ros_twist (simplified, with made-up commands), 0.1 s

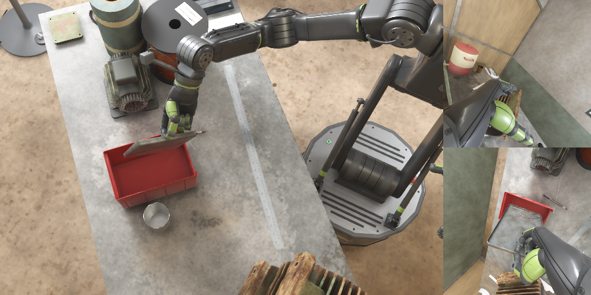R 464 -599 327, 91 31 -26, -15 -33 -93, 0, tips 18 41 106, 22 55 108, 6 45 63, -10 43 56, -22 42 51. L 407 -48 551, 40 -86 -31, -91 -41 -4, 96, tips 15 12 123, 21 -106 124, 4 -106 125, -13 -107 122, -28 -104 102. Camera 784 -346 1355, -33 -12 -94, -44 90 4

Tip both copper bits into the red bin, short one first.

right_twist: {linear: {x: -0.064, y: -0.038, z: -0.110}, angular: {x: 0.27, y: -0.10, z: -0.06}}
right_gripper: {position: 0.000}
right_thumb: {thumb_x: 0.000, thumb_y: 0.000, thumb_z: 0.000}
right_index: {index_x: 0.000, index_y: 0.000, index_z: 0.000}
right_middle: {middle_x: 0.000, middle_y: 0.000, middle_z: 0.000}
right_ring: {ring_x: 0.000, ring_y: 0.000, ring_z: 0.000}
right_little: {little_x: 0.000, little_y: 0.000, little_z: 0.000}
left_twist: {linear: {x: 0.000, y: 0.000, z: 0.000}, angular: {x: 0.00, y: 0.00, z: 0.00}}
left_gripper: {position: 0.096}
left_thumb: {thumb_x: 0.000, thumb_y: 0.000, thumb_z: 0.000}
left_index: {index_x: 0.000, index_y: 0.000, index_z: 0.000}
left_middle: {middle_x: 0.000, middle_y: 0.000, middle_z: 0.000}
left_ring: {ring_x: 0.000, ring_y: 0.000, ring_z: 0.000}
left_little: {little_x: 0.000, little_y: 0.000, little_z: 0.000}
